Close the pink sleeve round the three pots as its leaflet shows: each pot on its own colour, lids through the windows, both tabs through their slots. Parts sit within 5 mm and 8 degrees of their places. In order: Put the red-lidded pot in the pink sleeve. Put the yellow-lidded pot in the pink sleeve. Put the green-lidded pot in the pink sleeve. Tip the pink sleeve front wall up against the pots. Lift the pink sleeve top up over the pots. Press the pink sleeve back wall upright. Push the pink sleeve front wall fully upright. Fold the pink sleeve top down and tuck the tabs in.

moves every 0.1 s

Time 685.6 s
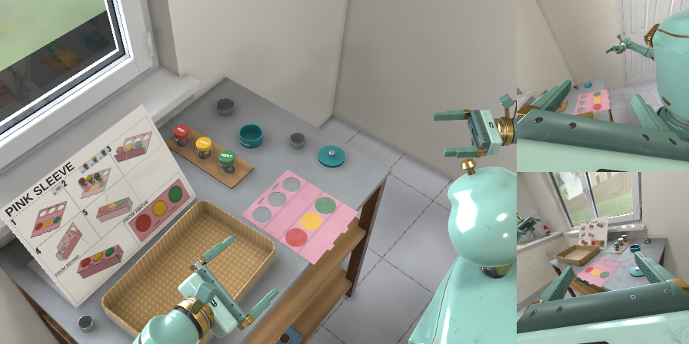C550 R608737478400507502502501600110e693769420 L495713374564517575564542436110e493747284

hold
B502499503
B506497510
R500500500 B512495520
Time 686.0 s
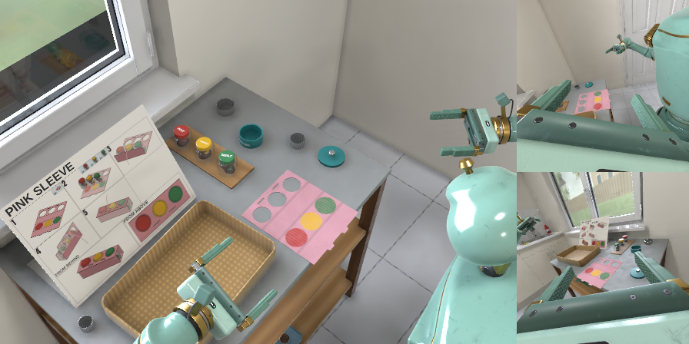C550 R605737479400507500500500600110e692769422 L494713373563517576565542437110e493747284

B517493530
L499500500 B522491538
B526490543
B528489546
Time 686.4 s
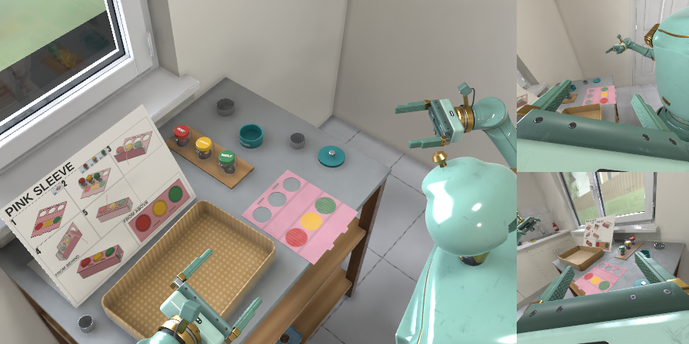C550 R584737485401507489489501599110e678769437 L486713367554517583572542445110e494747279

B528488547
B527489546
B524490542
B521492536
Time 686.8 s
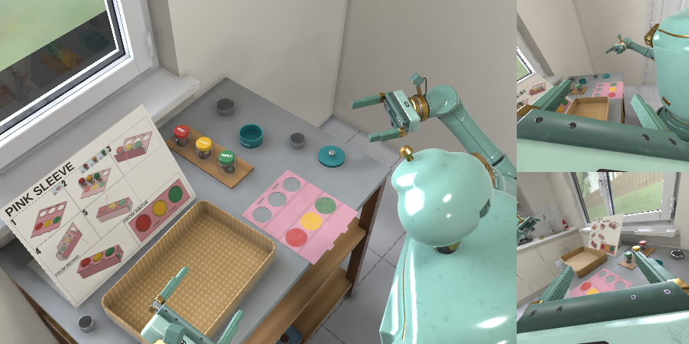C550 R560737489403507476476501597110e658768454 L477713360543517589579542454110e497747273

B516494526
B510496516
hold
hold
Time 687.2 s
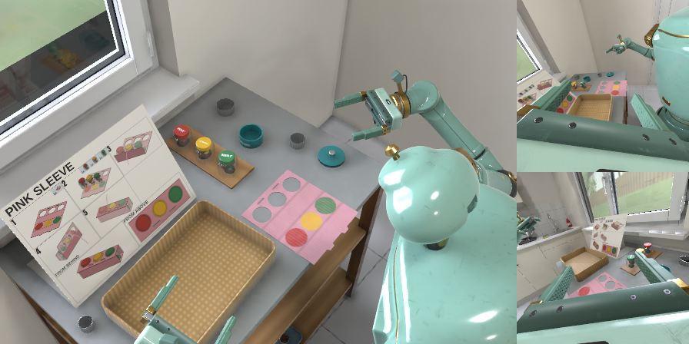C550 R552738490404507472472501596110e650768460 L474713357539517591580542458110e499747271

hold
hold
R493502505500501499500
R485504511500502498496
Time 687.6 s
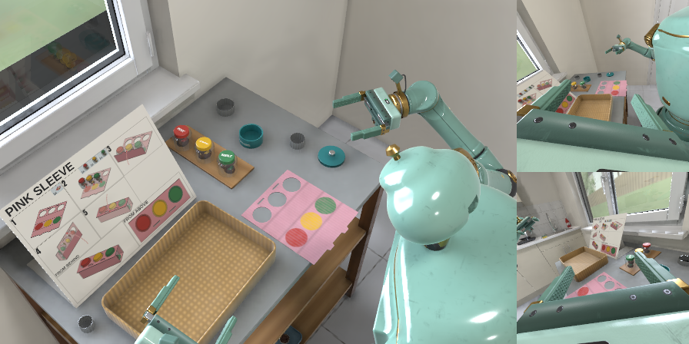C550 R550738491404508473473501596107e649768461 L475713357539517590580542458110e498747271

R474508519500504497500
R465510525500506496500
R459512529500507495500
R457513530500508495495
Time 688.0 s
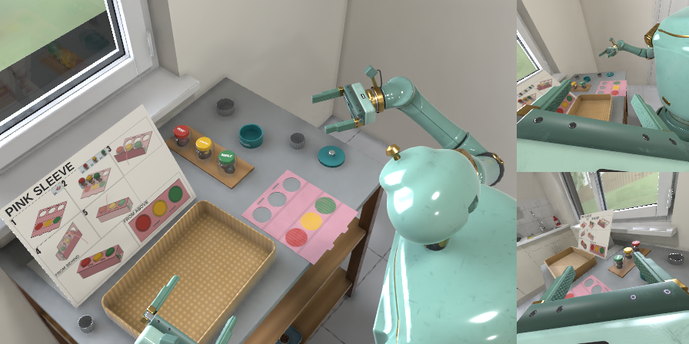C550 R535742502403513480481502598101e643766472 L475713357539517590580542457110e498747271

R456513530500508495500
R455513529500508494496
R453513526500509493500
R452514523500510493496
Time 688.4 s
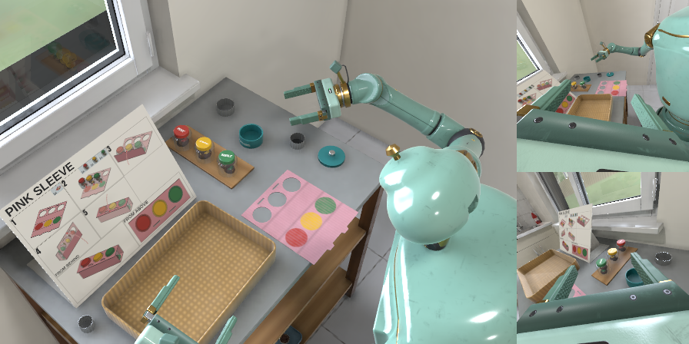C550 R516748513403522491492504600093e633759486 L475713357539517590580542457110e498747271

R451514520500511493500
R450513517499511493496
R453512512500510493500e463471526
R456511510500510493495e460489516
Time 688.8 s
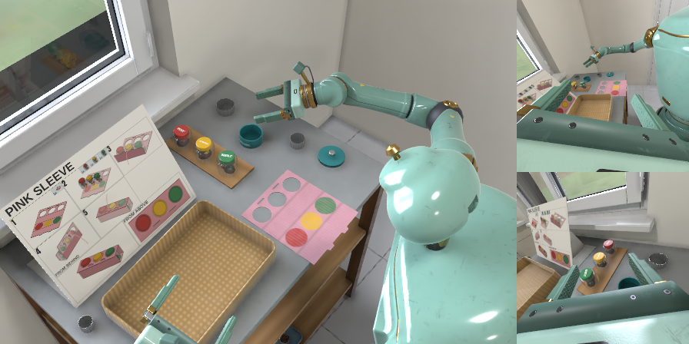C550 R495754520405532504506505600084e619747499 L475713357539517590580542457110e498747271

R456510507500511493500e452510506
R452510505500512492495e442521499
R448510502500512492500
R447510499500512491496
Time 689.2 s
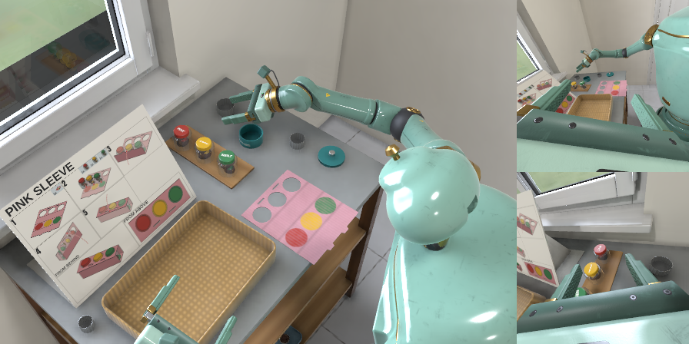C550 R475759522411542519523504597075e596753499 L475713357539517590580542457110e498747271

R447510498500512491500
R448510498500512492495
R451515498500511493500
R455520499500509493500e447489481
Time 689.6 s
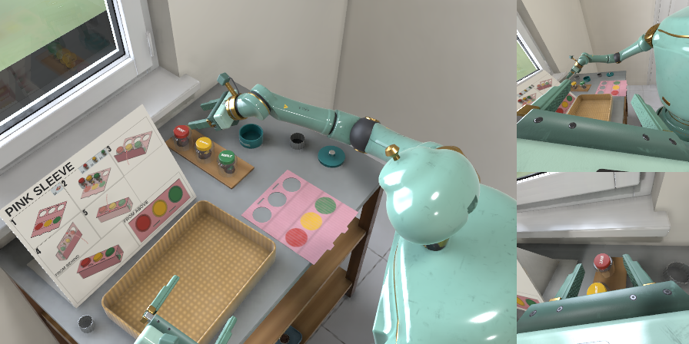C550 R454765522421552531538501593070e569754493 L474713357539517590580542457110e498747271

R466522502500506495500e462485487
R479520504e478489492
R490515503e490496495
R497506501500501501497e497499498
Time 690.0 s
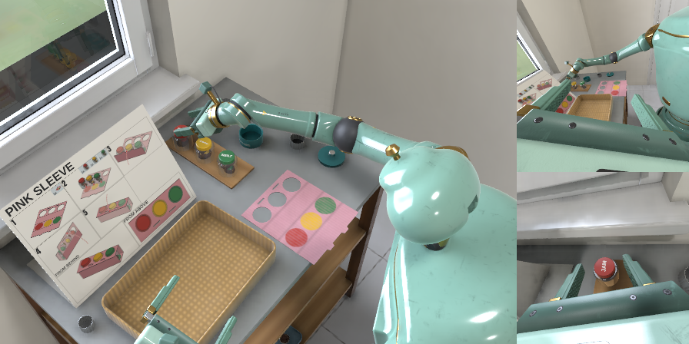C550 R446773524424555534541500591070e558750489 L475713357539517590580542457110e498747271

hold
R501499499500500500500
R500500499
hold
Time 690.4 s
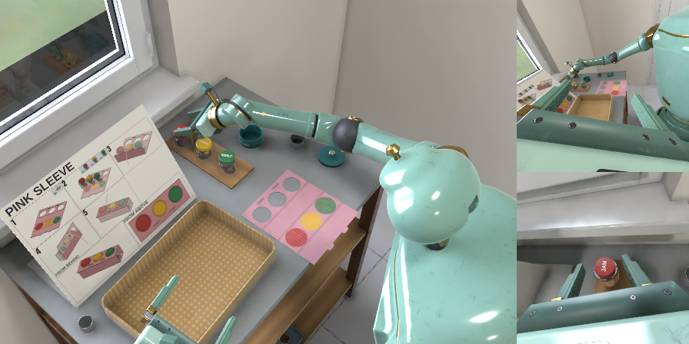C550 R446773523424555535542500591067e558750489 L475713357539517590580542457110e499747271

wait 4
R500498500
hold
hold
R500501500500500500496
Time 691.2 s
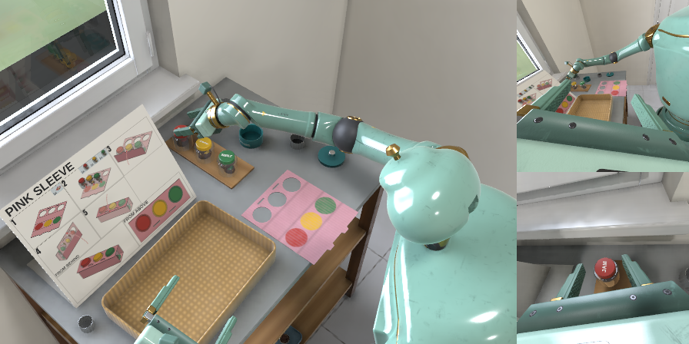C550 R445773523424555535542500591067e558750488 L475713357539517590580542457110e499747271

R495507502
R490513503
R490516503
R494514502
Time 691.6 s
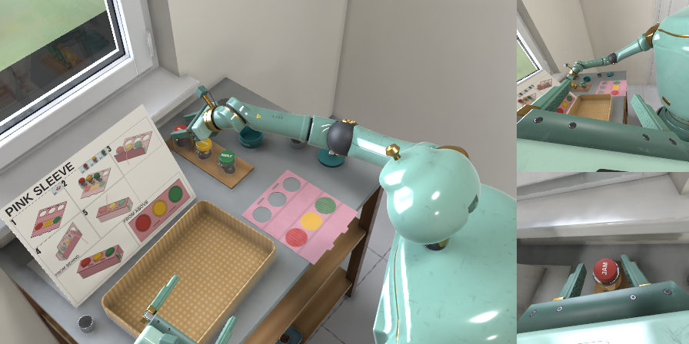C550 R442778524424555534541500591063e554750485 L474713357539517590580542457110e499747271

R498508501
hold
hold
R501499500500500500473
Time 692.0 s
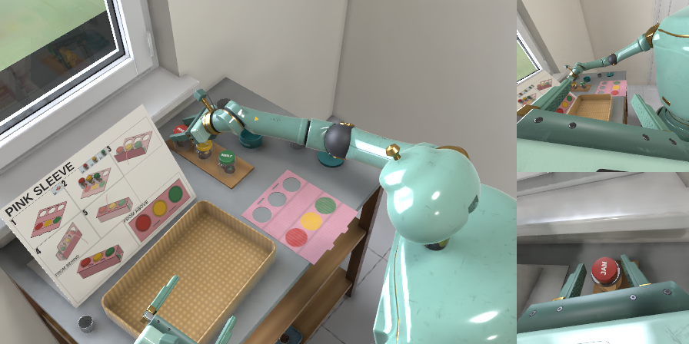C550 R441780525424555535541500591063e553751484 L475713357539517590580542457110e499747271

hold
hold
hold
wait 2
R500489500
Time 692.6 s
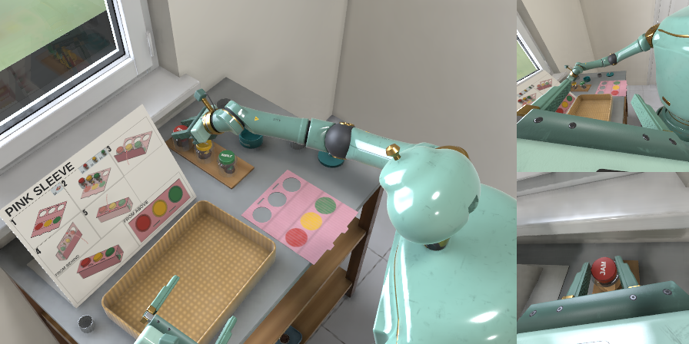C550 R442780525424555535541500591044e553751484 L475713357539517590580542457110e499747271

R500478500
R501468500e502483511
R502465499e504481513
R508465493500496500500e512486515
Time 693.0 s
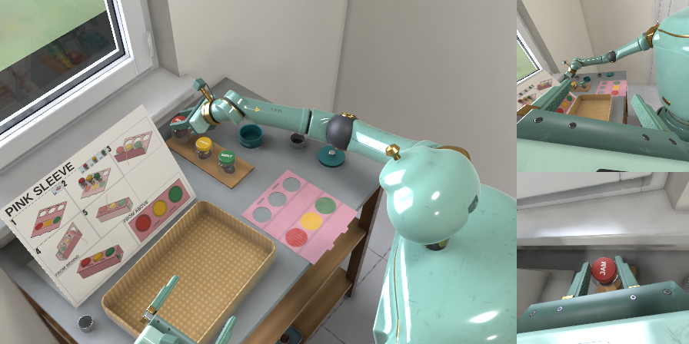C550 R442769525424555535542500591044e554745488 L475713357539517590580542457110e498747271

R516470484500491500500
R526481474500487500500
R532494467500483500500
R535500463499481500500
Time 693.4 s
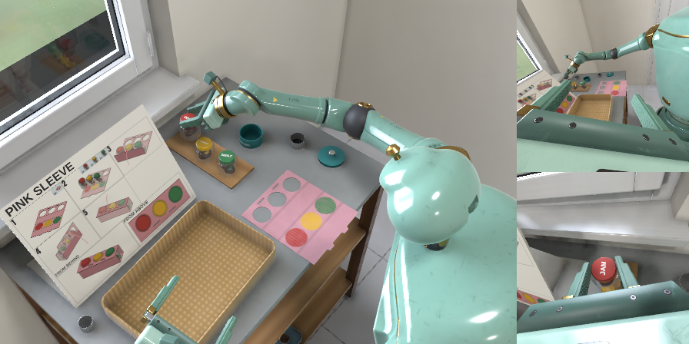C550 R449760517420554525529500596044e566744496 L475713357539517590580542457110e499747271

R536500462499481500500
R537500462499481500500
R537501462499480500500
R537501462500480500500
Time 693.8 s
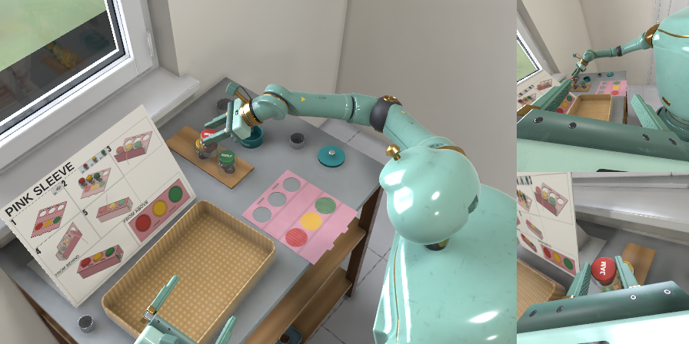C550 R464761501416554503503500600044e583744502 L475713357539517590580542457110e499747271

R538501462500481500500
R538502462499481500500
R538503463499480500500
R538504463499480500500
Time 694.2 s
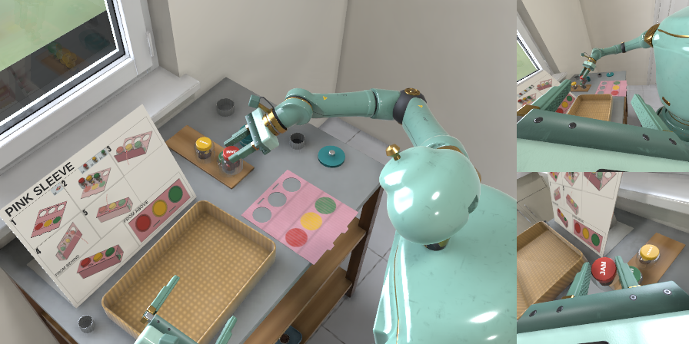C550 R481762484419554478473500596044e597740504 L475713357539517590580542457110e498747271

R539505463500481500500
R539507462500481500500
R539509462499480500500
R539511463499480500500
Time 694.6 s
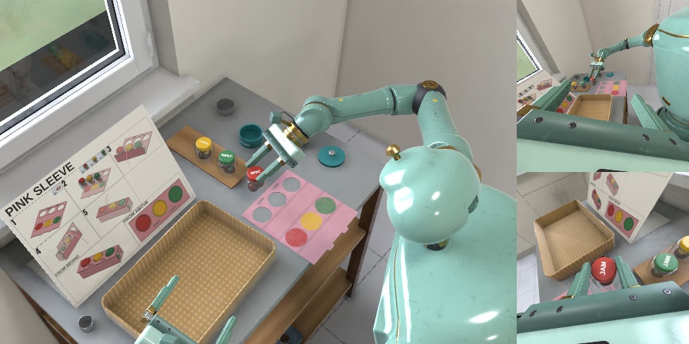C550 R497765468428554457448500586044e608734505 L475713357539517590580542457110e498747271

R539513464499481500500
R540515464500481500500
R539515464500481500500
R536514467499483500500
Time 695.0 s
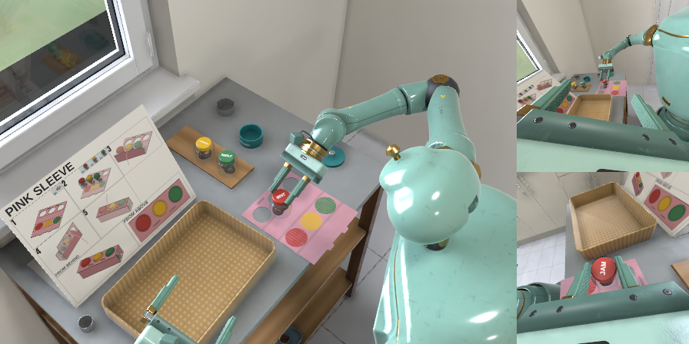C550 R513771453442555439428499569044e614730505 L475713357539517590580542457110e498747271

R532512472499485500500
R523509480500489500500
R515506487500493500500
R507502494500496500500
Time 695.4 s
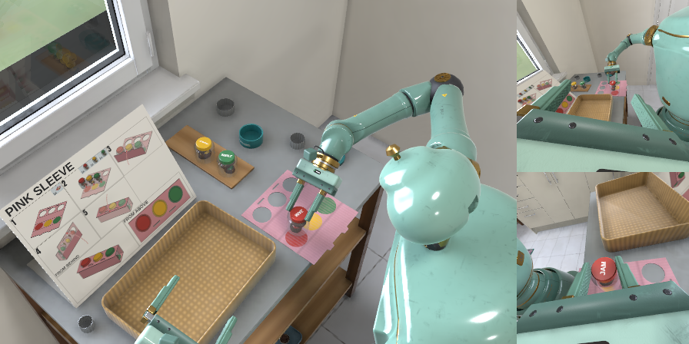C550 R523775444453554431417500556044e616729505 L475713357539517590580542457110e498747271

R503500498
hold
hold
R497505495
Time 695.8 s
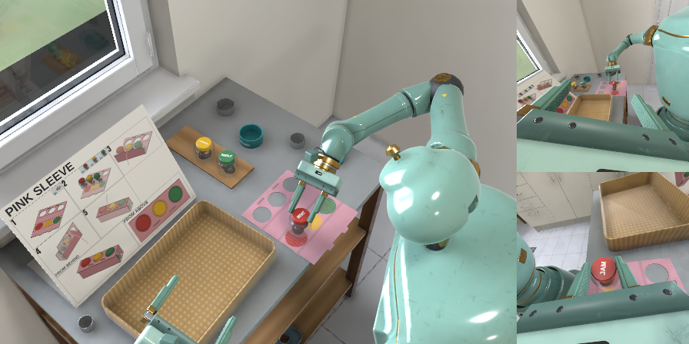C550 R523775444454554430416500555044e616729504 L475713357539517590580542457110e498747271

R494511490
R495513492
R498512497
R500508500
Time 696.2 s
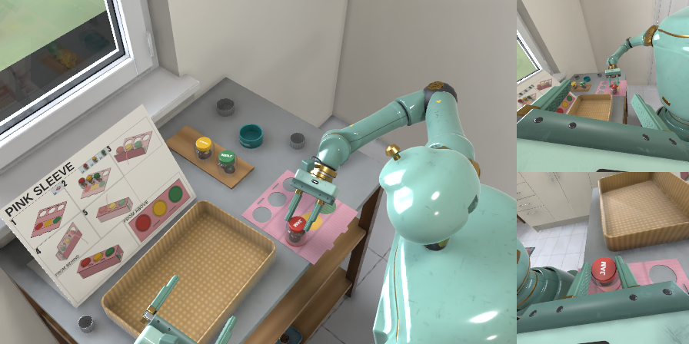C550 R521781441454554430416500555044e613735504 L475713357539517590580542457110e498747271

R500503500500500500514
hold
hold
R501500500
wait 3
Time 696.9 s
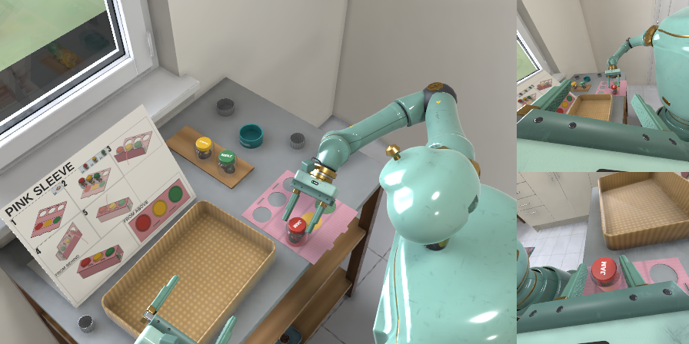C550 R521781441454554430416500555058e613736504 L475713357539517590580542457110e498747271

R500488500
R499476501500501500500
R492470509500504500500
R484472519500508500503
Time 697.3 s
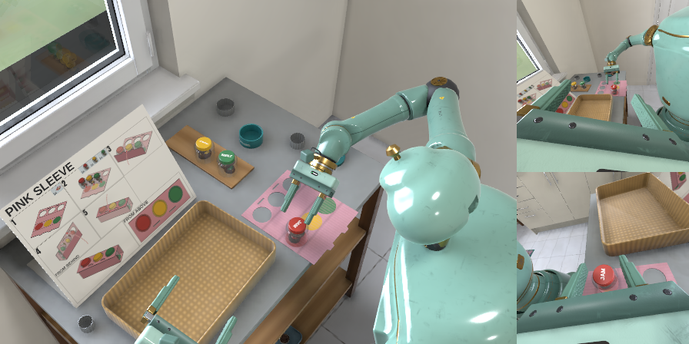C550 R519772443451554432419500558058e614732504 L475713357539517590580542457110e498747271

R472483532500513500500
R464495540500516500500
R460501545500518500500
R460503546500519500500
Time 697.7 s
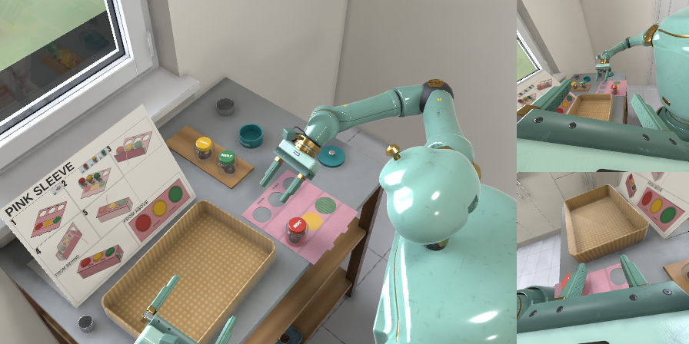C550 R504770460437555445434501575061e611734505 L475713357539517590580542457110e499747271

R461503546500519500500
R461503547501519500504
R461503547501519500500
R460503547501520501500
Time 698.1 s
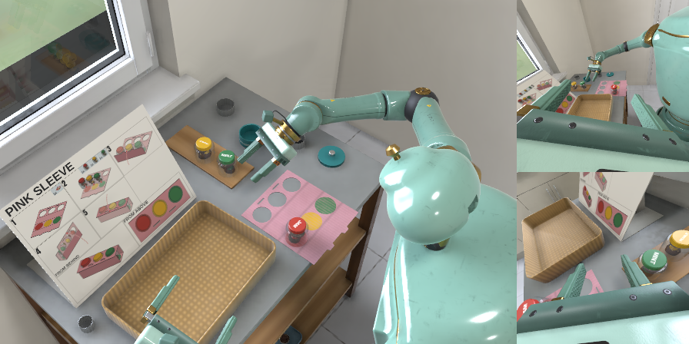C550 R490770478426555460453501588065e603740504 L475713357539517590580542457110e498747271

R461503547501520501500
R462503547501519500500
R463503546501519500500
R465502543501518500503
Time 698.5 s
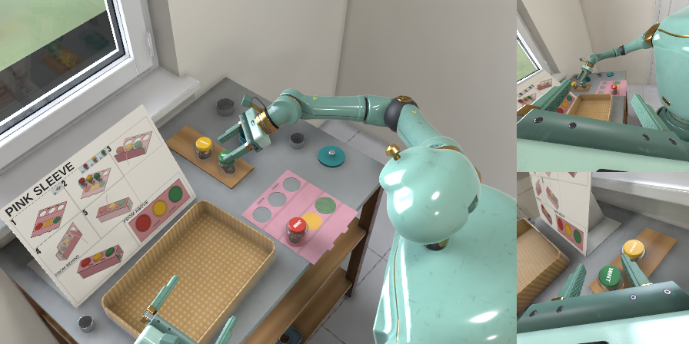C550 R473772499418555484481501598065e592745502 L475713357539517590580542457110e498747271

R473502534501514500500
R481502524501510500500
R488501517501508500500
R491500512500506500500
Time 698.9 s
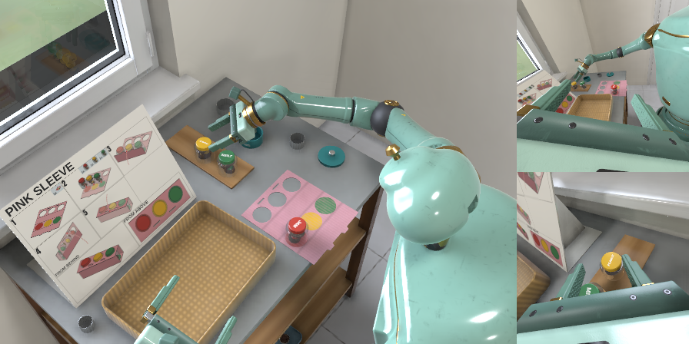C550 R465772509416555496495500600068e583747500 L475713357539517590580542457110e498747271

R493500510500504500500
R493500508501504501500
R496501506
R499500502500501500500
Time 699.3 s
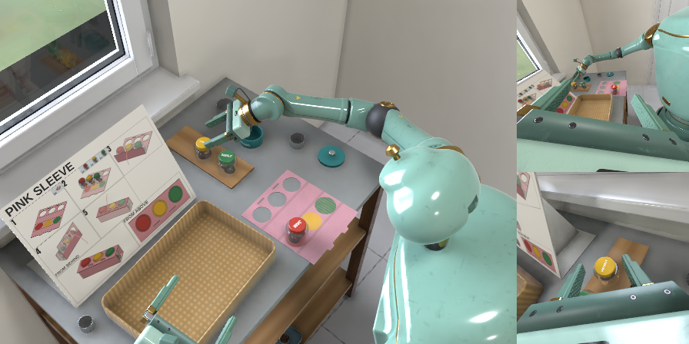C550 R463773512416554499499500600068e580748499 L475713357539517590580542457110e499747271

hold
hold
R493507498500500500495
R487513498
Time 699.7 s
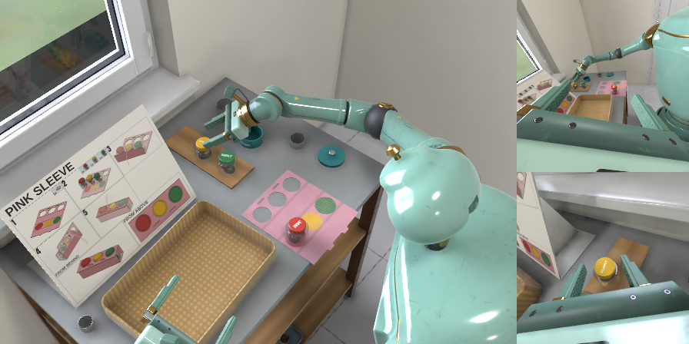C550 R461775512416555499499501600063e579748499 L475713357539517590580542457110e498747271

R487516498
R493514499
R498508499
R500502500
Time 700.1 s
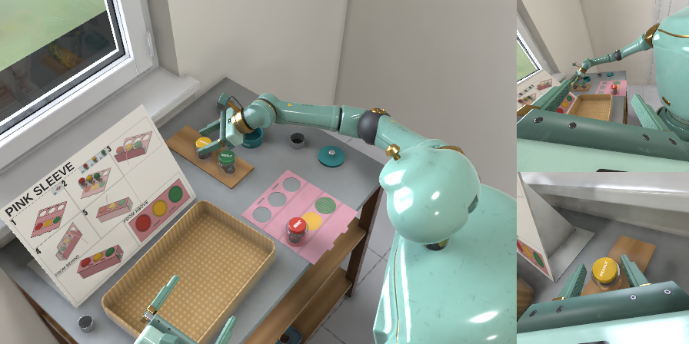C550 R458779511416555499499500600063e575751496 L475713357539517590580542457110e498747271

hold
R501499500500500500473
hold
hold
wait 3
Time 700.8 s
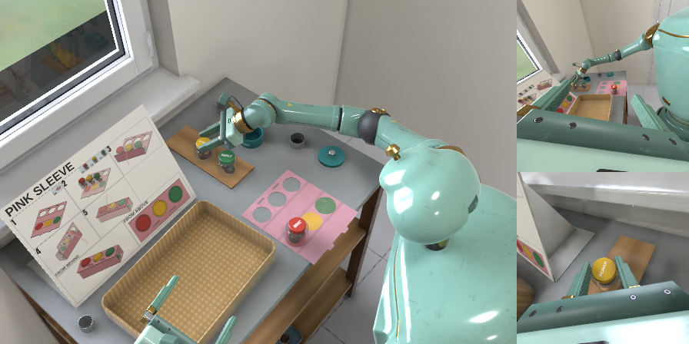C550 R458779512416555499499500600043e575751497 L475713357539517590580542457110e498747271

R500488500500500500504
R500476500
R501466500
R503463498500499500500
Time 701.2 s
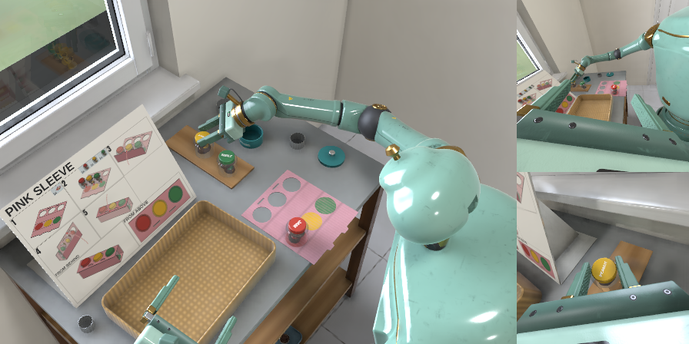C550 R458771512416555499499500600045e575747498 L475713357539517590580542457110e498747271

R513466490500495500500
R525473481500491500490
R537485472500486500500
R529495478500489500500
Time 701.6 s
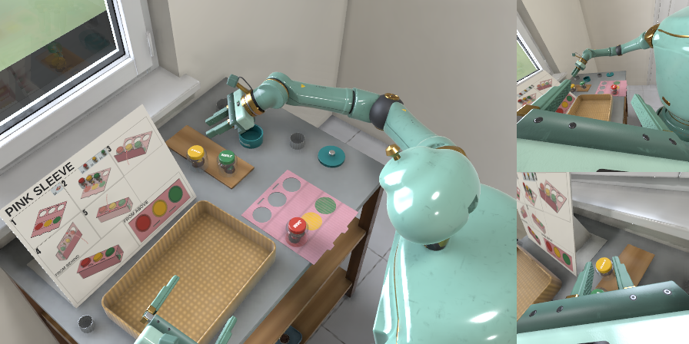C550 R467760505417555490488500599035e584742502 L475713357539517590580542457110e499747271

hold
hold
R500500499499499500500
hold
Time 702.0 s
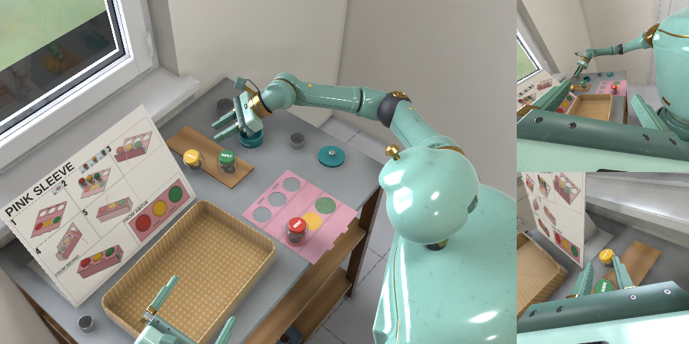C550 R470760502417555486484500599035e587742503 L474713357539517590580542457110e498747271

hold
R500500500500500500507
R495504499500502500500
R489509498500503500518
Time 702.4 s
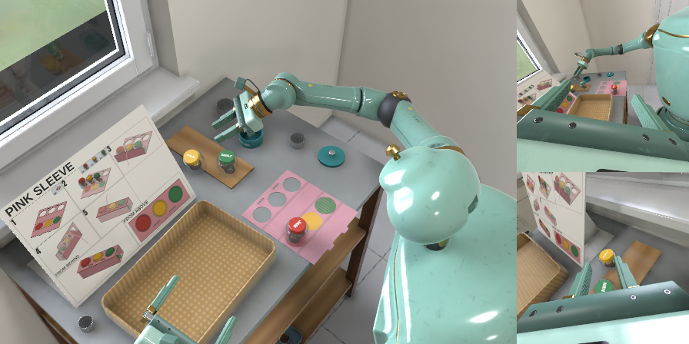C550 R470761502417555487484500599042e586742503 L475713357539517590580542457110e498747271

R481516497500506500500
R475520496500507500510
R474521496501508500500
R477519496501507500504
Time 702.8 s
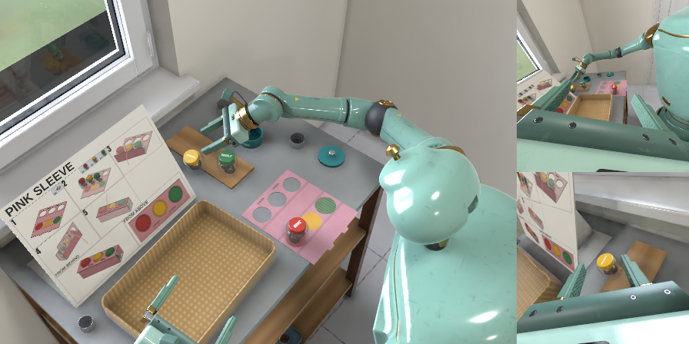C550 R460769501417555494493500600064e578747499 L474713357539517590580542457110e498747271

R483514497500506501500
R489509498500504501500
R495504499
hold
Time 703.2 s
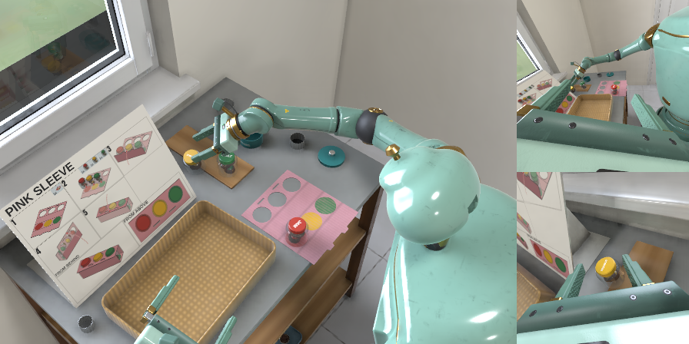C550 R455773500416554499499500600068e573750496 L475713357539517590580542457110e498747271

hold
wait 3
R501499501
hold
hold
